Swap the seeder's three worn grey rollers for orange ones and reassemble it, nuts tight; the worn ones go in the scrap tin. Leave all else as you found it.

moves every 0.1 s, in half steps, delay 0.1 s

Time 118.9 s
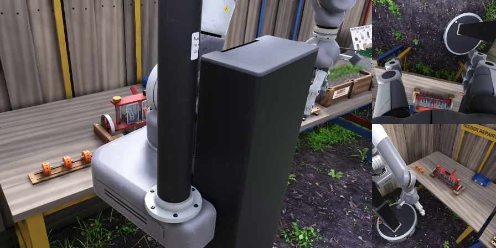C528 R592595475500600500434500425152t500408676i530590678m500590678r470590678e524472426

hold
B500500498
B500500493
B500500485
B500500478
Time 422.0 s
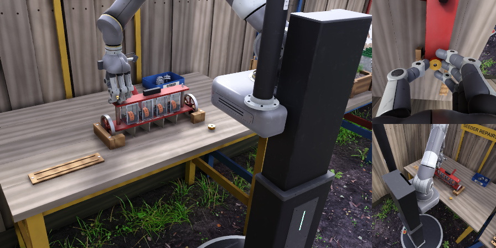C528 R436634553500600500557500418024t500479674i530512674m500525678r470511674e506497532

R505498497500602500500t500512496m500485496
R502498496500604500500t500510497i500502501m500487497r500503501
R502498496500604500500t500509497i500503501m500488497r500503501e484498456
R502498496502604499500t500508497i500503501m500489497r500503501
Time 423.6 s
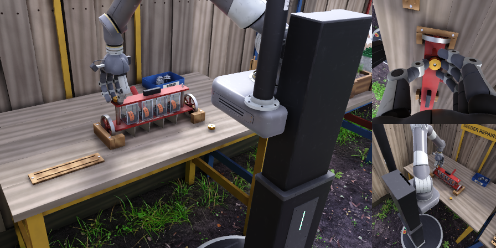C528 R437634552500600500442500581025t500477675i530517676m500525679r470516676e493502499

R499500498500602500500
R497498499500602500500e479530455
R497498499500602500500
R500500500500604500500
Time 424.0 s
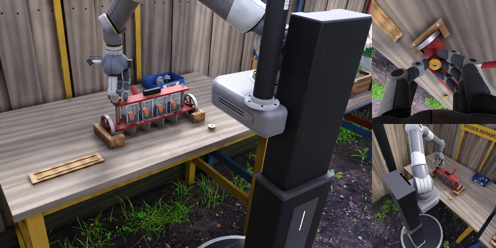C528 R436634552500600500516500599025t500477675i530517676m500525679r470516676e489507490

R500500500500604500500
R500498500500602500500t500507498m500487496r500499500
R500498500500602500500e484542463
R501500502498602501500
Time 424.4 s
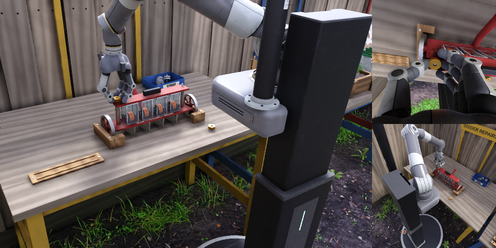C528 R436634552500600501581500559025t500477675i530517676m500525679r470516676e485515482

R500500500498602501500
R501500502500604500500e486548467
R501500502500604500500t500507498m500489497r500501500
R502498499500602500500
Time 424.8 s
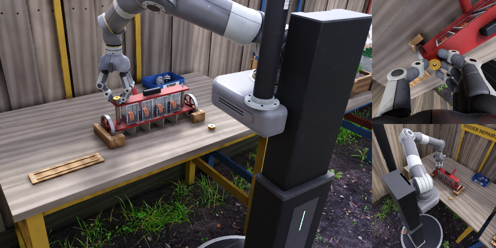C528 R436634553500600500599500484025t500477676i530517676m500525679r470516676e482525474

R503498501500602500500t500506498m500490497
R503500501500602500500m500489497e491554475
R502500499500602500500i500501501m500490497
R502498499500604500500
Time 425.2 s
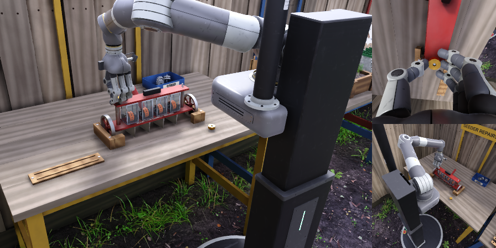C528 R436634553500600500559500419025t500476676i530517676m500524679r470516676e479536468

R503500501500590500500
R503500501500568500500e495536491
R502498499500548500500e493550492
R500500500500526500500
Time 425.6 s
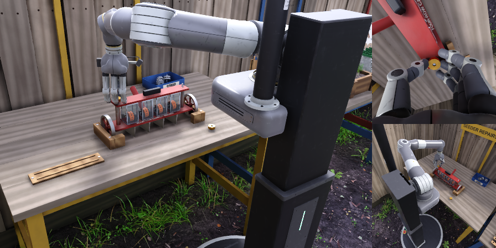C528 R436634553500600500501500400025t500476676i530518677m500524679r470516676e478546465

hold
hold
Rt500506499m500491498
Rt500503499m500496499
Rt500499500m500501500
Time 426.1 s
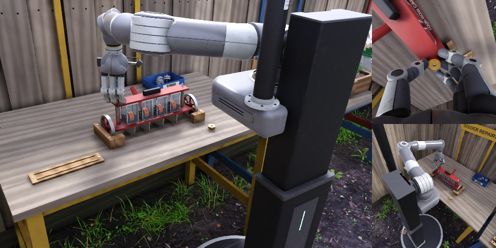C528 R436634553500600500494500400025t500475676i530518677m500524679r470516676e478550464

Rt500498500i500502500m500502500r500502500
Rt500497500i500504500m500503500r500504500
Rt500496500i500505500m500504500r500505500
Rt500493500i500510501m500507500r500510501
Rt500495499m500507499r500509501
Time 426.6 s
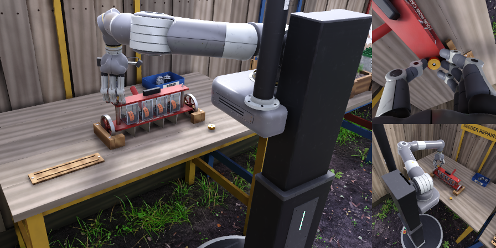C528 R436634553500600500494500400033t500471676i530522677m500528679r470521676e478550464

Rt500497500r500507501
Rt500499500i500503500m500501499r500504501
Ri500502500m500498500r500503501
R502498499500482500500
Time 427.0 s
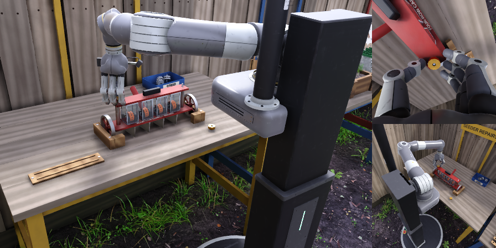C528 R436634553500600500494500400042t500467676i530529678m500533678r470529678e478550464

R502498499500456500500
R502498499500430500500e502468508
R502500499500410500500
R500500500500400500500
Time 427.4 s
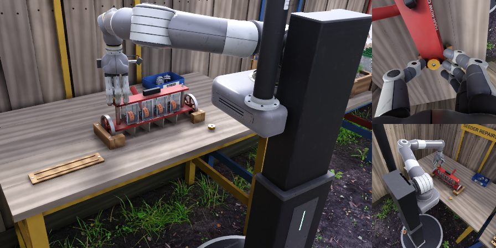C528 R437634553500600500534500406040t500467676i530530678m500531678r470530678e478546465

R500498500500398500500
R500498500500398500500e508452518
R500500500500400500500
R500500500500400500500
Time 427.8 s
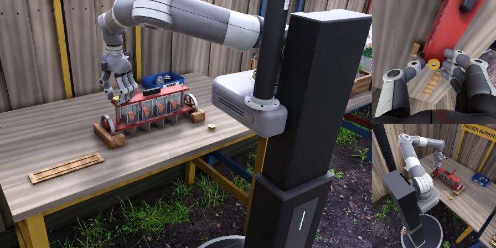C528 R437634553500600500590500457040t500467676i530530678m500531678r470530678e480535469

R500498500500398500500
R500498500500398500500e512454525
R500498500500400500500
R500500500500398500500
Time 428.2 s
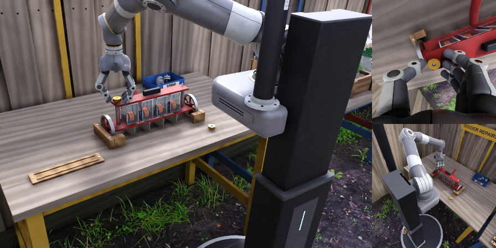C528 R437634553500600500595500532040t500467676i530530678m500531678r470530678e482524475

R501500502500398500500
R503498501500400500500e513462532
R502498499500400500500
R499500498500398500500
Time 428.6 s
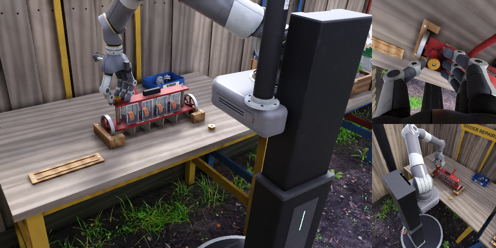C528 R437633553500600500545500589040t500467676i530530678m500531678r470530678e485515482

R500500500500398500500
R501498502500400500500e516472537
R500498500500400500500
R500500500500398500500
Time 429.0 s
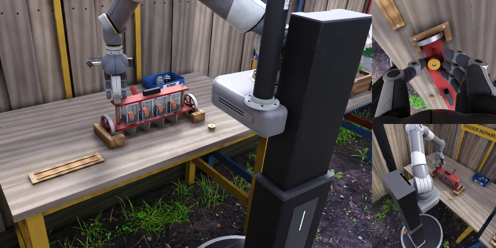C528 R437634553500600500470500595040t500467676i530530678m500531678r470530678e489507491

R501500502500398500500
R503500501500400500500
R500498500500400500500e515484535
R499498498500400500500
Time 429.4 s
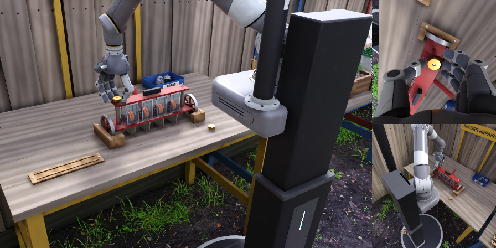C528 R437634553500600500412500547040t500467676i530530678m500531678r470530678e493502500

R500500500500398500500
R501500502500398500500
R501500502500400500500
R502500499500400500500e512492533
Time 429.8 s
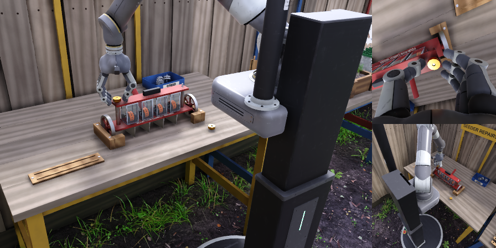C528 R436634553499600500404500471040t500467676i530530678m500531678r470530678e496499509

R500498500500400500500
R503500501502410499500
R502500503502428499500
R501500502500456500500
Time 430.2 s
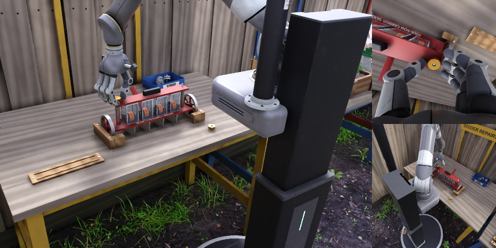C528 R437634553500600501446500416040t500467676i530530678m500531678r470530678e499497516

hold
R500500500500498500500
hold
Rt500502500i500498500m500498500r500498500
R502500499t500505500i500495500m500490500r500495500
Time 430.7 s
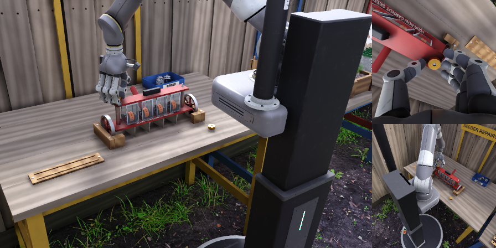C528 R437633553500600501458500409040t500467676i530530678m500531678r470530678e500497518

Rt500505500m500495500r500495500
Rt500505500i500495500m500495500r500495500
Rt500505500i500495500m500500499r500495500
Rt500505500i500495500r500495500
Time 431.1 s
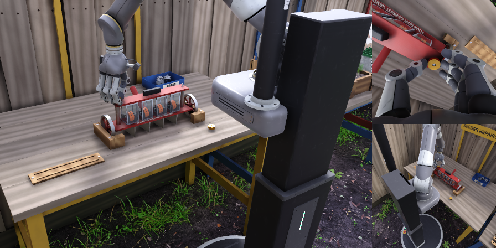C528 R437634553500600501458500409030t500473676i530525678m500526679r470525678e500497518

Rt500508497i500497499m500494498r500497499
Rt500519493i500492497m500486497r500492497
Rt500525489i500489496m500482495r500489496
R499498498500518500500t500521491i500492497m500484495r500492497
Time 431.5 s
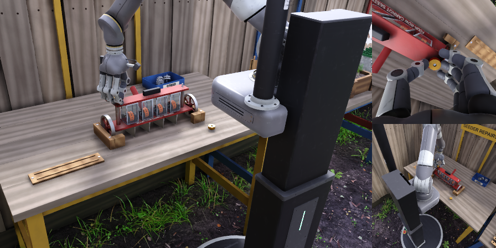C528 R437634553500600501457500410026t500477675i530518676m500526678r470518676e500497518

R498498497500546500500t500520492i500495499m500481495r500495499
R498498497500574500500t500516494i500500501m500484496r500499500e487506468
R498498497500594500500t500513495i500502501m500485496r500501501
R497498495500604500500t500510496i500503501m500486496r500503501
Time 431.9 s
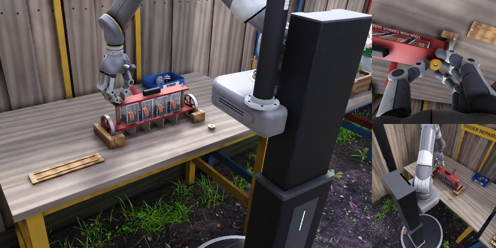C528 R437634553500600500425500434025t500479675i530512675m500527679r470511675e499497515

R497498495500606500500t500507497i500504501m500488497r500504501
R495498496500608500500t500505498i500504501m500489497r500505501e481512454
R496498498500608500500m500488497
R496498498500606500500t500508498m500488497r500501501
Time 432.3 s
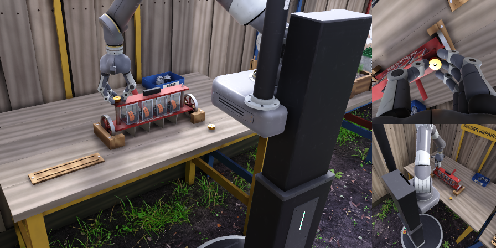C528 R437634553500600500400500508026t500477675i530516676m500526679r470516676e495499507

R499498498500606500500t500511497i500499500m500488497r500499500e482520453
R499498498500608500500t500512496r500498500
R496498498500606500500r500499500
R497500499500606500500t500510497m500489497
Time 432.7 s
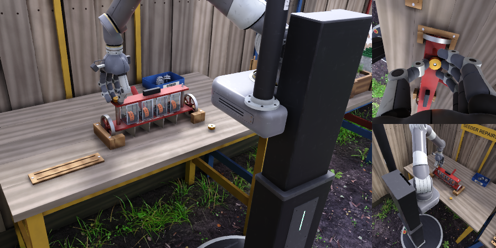C528 R437634552500600500437500578025t500477675i530516676m500526679r470516676e491503497

R498500501502606499500t500508497i500501500r500501500e482528453
R498500501502606499500t500506498m500490497
R498500501500606500500i500502501r500502501e482536455
R499500503501606502500t500505499
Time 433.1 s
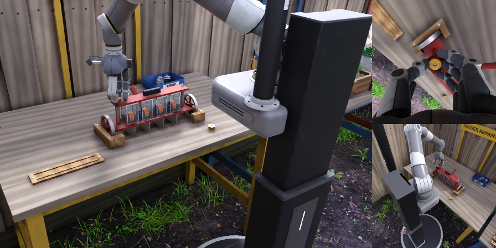C528 R436634552500600500513500599025t500477675i530516676m500526679r470516676e488510488

R499500503500604500500
R500500500500604500500
R499500503500606500500t500505498i500501500m500492497r500501500e485546460
R501500502500606500500t500504499m500492498
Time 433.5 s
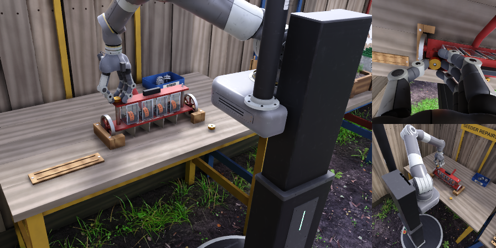C528 R436634552500600500580500559026t500477676i530518677m500525679r470517677e484518479

R500500500500606500500r500501500
R501500502500606500500m500491497
R501500502500604500500e488554470
R501500502500592500500
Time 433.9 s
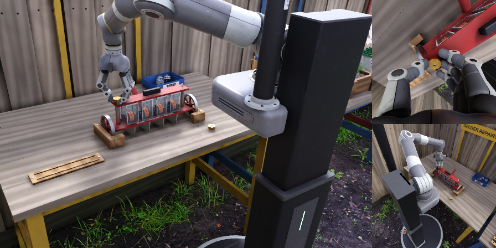C528 R436633553500600500598500483026t500476676i530518677m500525679r470518677e481528472

R500500500500574500500
R501500502500548500500
hold
hold
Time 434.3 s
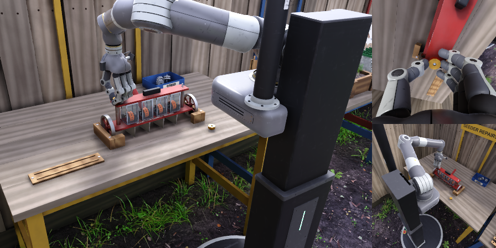C528 R436633553500600500580500440026t500476676i530518677m500525679r470518677e479537468

Rm500493498
Rt500502499m500497499
Rt500499500m500501500
Rt500498500i500502500m500502500r500502500
Rt500497500i500504500m500503500r500504500
Rt500496500i500505500m500504500r500505500
Rt500495500i500507501m500504500r500507501
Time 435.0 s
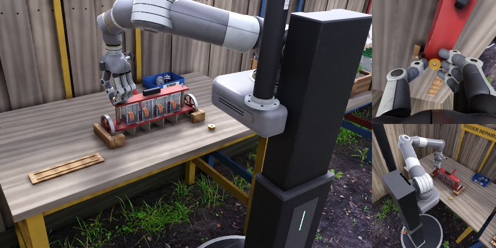C528 R436633553500600500580500440030t500474676i530520677m500527679r470520677e479537468

Ri500506501m500500499r500506501
hold
Ri500503500r500503500
hold
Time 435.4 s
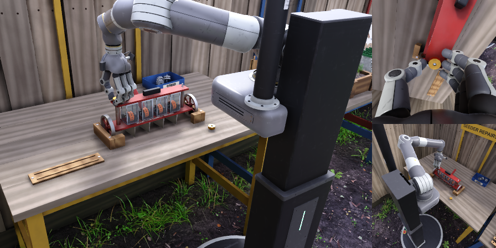C528 R436634553500600500580500440036t500469676i530527678m500529678r470527678e479537468

Ri500501500
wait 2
Rt500506499i500496500m500496500r500495500
hold
Ri500496500m500496500
Rt500505500i500496500m500501500r500495500
